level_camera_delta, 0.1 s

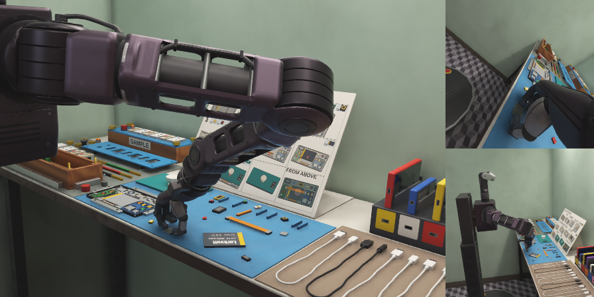R -93 388 859, 0 100 0, -71 0 71, 9, tips 15 24 91, 15 55 92, 5 36 63, -8 34 56, -18 33 50. Base. Camera 387, 1 24 97, 100 -3 0

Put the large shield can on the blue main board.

R500501500500500500499t500500499i501497498m500500498r500500498l500500498 B500500500
